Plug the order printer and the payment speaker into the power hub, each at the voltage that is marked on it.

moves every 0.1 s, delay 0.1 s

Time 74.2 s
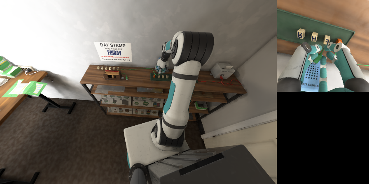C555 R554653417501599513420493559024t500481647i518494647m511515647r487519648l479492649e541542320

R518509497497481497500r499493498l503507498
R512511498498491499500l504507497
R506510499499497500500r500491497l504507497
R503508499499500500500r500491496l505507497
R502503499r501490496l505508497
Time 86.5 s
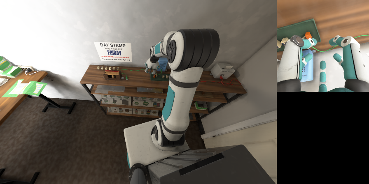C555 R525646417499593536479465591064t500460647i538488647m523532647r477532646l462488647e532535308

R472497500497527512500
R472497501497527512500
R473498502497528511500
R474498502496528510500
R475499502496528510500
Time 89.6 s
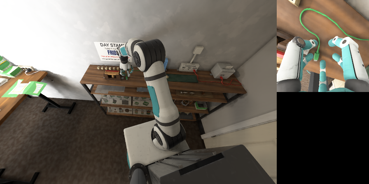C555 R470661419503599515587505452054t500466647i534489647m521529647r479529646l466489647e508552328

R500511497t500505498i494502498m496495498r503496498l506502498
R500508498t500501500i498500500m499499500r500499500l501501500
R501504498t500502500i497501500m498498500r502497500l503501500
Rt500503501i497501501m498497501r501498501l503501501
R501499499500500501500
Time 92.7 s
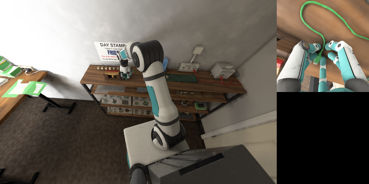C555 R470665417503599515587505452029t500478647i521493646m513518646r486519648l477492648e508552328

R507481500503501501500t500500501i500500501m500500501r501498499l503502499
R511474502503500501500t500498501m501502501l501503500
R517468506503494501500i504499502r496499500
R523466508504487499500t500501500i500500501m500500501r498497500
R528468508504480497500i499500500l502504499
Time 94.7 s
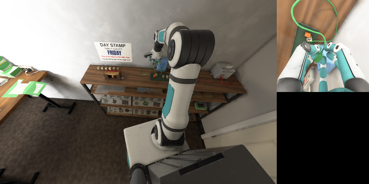C555 R540632424501597524544478587023t500481646i517494647m511515646r489518648l480492648e536537312

R547499495498475492500r498492497l504508497
R547501495498475493500r498491497l504509497
R548503494498475493500
R549504494498475493500r499490497l505509497
R549505494498476494500l505510496
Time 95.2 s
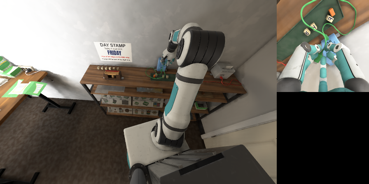C555 R566633421503598522496479598023t500481646i517494647m511515646r489518648l480492648e543538314

R549505494499476494500r499489496l506510496
R549507493498475494500r499488496
R549508493498475494500l506511496
R550510494498475494500r499487496
R549512494499474494500l506512495
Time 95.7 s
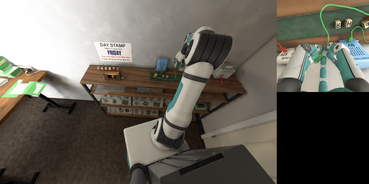C555 R593638418503598519450485585023t500481646i517494647m511515646r489518648l481492647e553542318

R548514494499474495500r499486495l507512495
R548516494498474495500
R548520496498473494500l507513495
R546523497499474495500r499485494
R540526499499478496500l507514494
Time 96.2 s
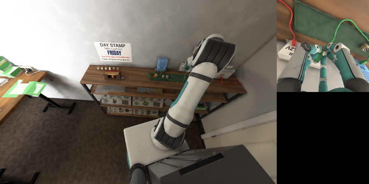C555 R619648416502598518414493551023t500481646i517494647m511515646r489518648l482492647e566552324

R533528500499483497500r499484493
R521527502499491499500
R512523503499498500500r499483493l507515494
R505516503
R502511502r499482493
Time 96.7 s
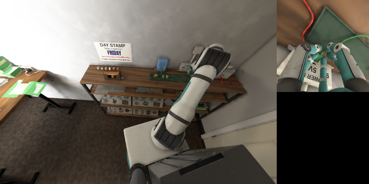C555 R629662418501599515407495537023t500481646i517494647m511515646r489518647l482492647e574562330

R500505500500500500500l507516494
hold
Rr499481492
Rl507517494
Rr499480492
Rl508517493
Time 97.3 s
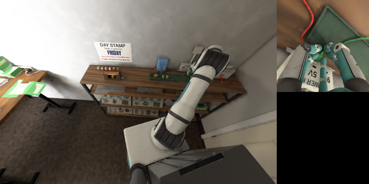C555 R630664418501599515407495537023t500481646i517494647m511515646r489518647l482492647e575563331

R499498499r499479491l508518493
R498498499
hold
Rr499478490l508519492
hold
Rr499477490
Rl508520492
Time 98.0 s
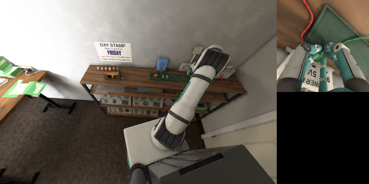C555 R629663418501599515407495537022t500481646i517494647m511515646r489517647l482492647e574563331

hold
R498498501r499476489
R496498504l508521491
R495498506500500499500r499475489
R495499507
R496499507
R497500505r499474488l508522491
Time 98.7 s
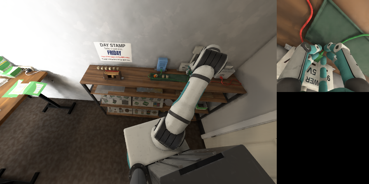C555 R628663421501599515407496537022t500481646i517494647m511515646r489517647l482492647e574565333

R499499503
R500498503l508522490
R500498502l508523490
R499499501r499473487
R499498500502500500500
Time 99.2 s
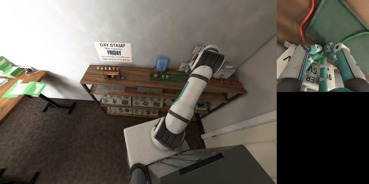C555 R627663423501599515407496537022t500481646i517494647m511515646r490517647l482492647e574566334

R499497499504500500500r498473487l508524490
R500495499506500500500
R500494499506500499500r498472486
R499495500507500499500l508525490
R499495500507500499500
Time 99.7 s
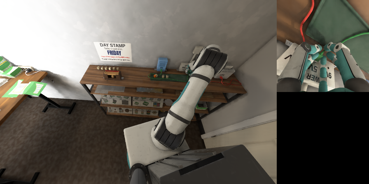C555 R627663423502597523407493537022t500481646i518494647m511515646r490517647l482492647e573562331

R500496500506500500500i499501499
Rr497471486l508526489
Rl509526489
hold
Rl509527488
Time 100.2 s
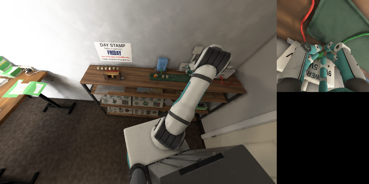C555 R627662424502596528407491536022t500481646i518494647m511515646r490516647l482492647e573561329

Rr497471485
Ri498501499r496471485
Rr496470485l509528488
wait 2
Rl509529488
hold
Ri498500500r495469485l510529487
R499497501503500500500
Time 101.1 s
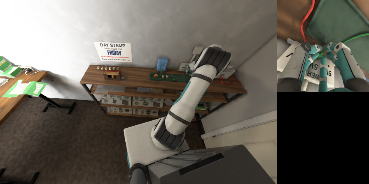C555 R627662424502596528407491536021t500481646i518494646m511515646r490516647l482492647e573560329

R499497502507499501500l510530487
R499496504510499501500r495469484
R499497506510501497500r494469484
R499497507508502495500l509532486
R499497508505500500500i497501499
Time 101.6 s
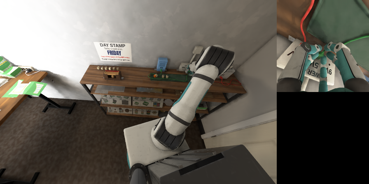C555 R627662426504592540407489536020t500481646i519494647m511515646r492515646l483491647e572557327

R500497509503498503500r492469485
R501498509501500500500r491470485l508534486
R501497508501502497500
R499497508502501498500r489470486
Ri496501499r487470487l505533487
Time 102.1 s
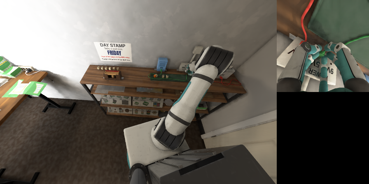C555 R627662428504591541407488536019t500481646i519494647m511515646r494515645l486491645e573559328

R500498506501499500500l505533488
R500498504r485470487l504533488
R500498499i495500499r485470488l504533489
R499498496r484471488l503533489
R499498495r484470487
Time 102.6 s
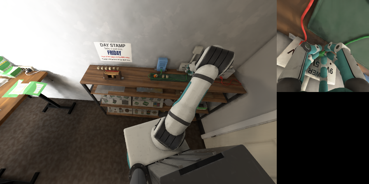C555 R627662426503591541407487535020t500481646i517495647m511515646r491515646l483491647e572558327

R500498496i496500499r486471487l505534488
R500497497501500500500i497500499
Ri498500499l509533486
Ri499500499
Rr490468485
Ri499500500r497486495l507514495
R500498500t500503499i496501498m497496498r503491496l509507495
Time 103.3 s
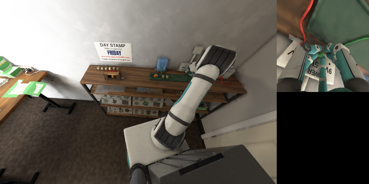C555 R627662425503591541407487535023t500481646i516495646m511515646r488517648l479493648e572557326

Rt500508496i490503495m493491495r508487493l515506492
Rt500512494i484505491m490486491r511482489l521508488
Rt500508495m493490492r509483489l518509489
R499499497t500496500i495501496m501502499r502492495l506506495
R499499497t500484504i510496501m510513504r492505500l491501500
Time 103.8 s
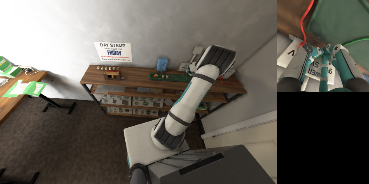C555 R627662425503591542407487535008t500489642i512496645m504507641r494515645l486490645e572557326

R499500497t500480505i517494502m514518506r489510502l485499501
R499500497i518494502m512516505r488510501l485499501
R499500496i513496502r490508501l488500501
R499499496t500499500i503499501m501502501r497501501l497502501
R499496496t500498499i502500500m501502500r498501500l498501500
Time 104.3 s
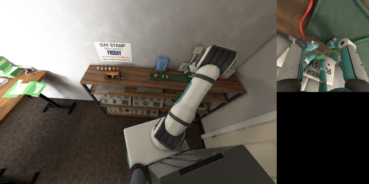C555 R627662424503591542407487535046t500470647i531490647m518525647r481526646l470490646e572556325

R499491495499500500500t500495500i503499500m503504500r498502500l497499500
R498485493497500501500i503499500r498503500
R495479490493499501500
R491474485488499501500m501501500
R488474482484500502500
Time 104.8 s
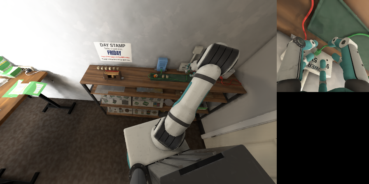C555 R625654419502595532407489535054t500465647i533489647m521529647r479528647l467489647e570553323

R488480482483500501500
R489487485485500500500
R492493489490501500500
R495496493494501500500
hold
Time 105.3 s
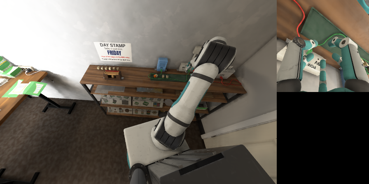C555 R621648412501599511408497538054t500465647i533489647m521528647r479528647l467489647e567553324

hold
hold
R491499498500498500500t500497500i503499500m501502500r499502500l497499500
R483499497499496500500m502502500r498502500
R474498496498494500500
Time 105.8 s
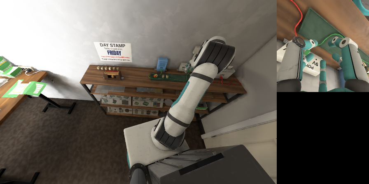C555 R617648412501600509406497535058t500463647i535489647m522530647r478530647l465488647e566552324

R466499496498493500500m501501500r499501500
R457499496498491500500
R451500496497489501500
R448501497497487501500
R448502498498487500500
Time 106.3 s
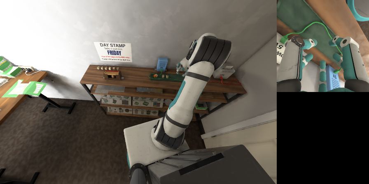C555 R594649410499600505402498517060t500462647i536488647m523531647r478530647l464488647e556546322

R448502498498487500500
R448502500498486500500
R449504502498486500500
R450505503499486500500
R452506504499486500500
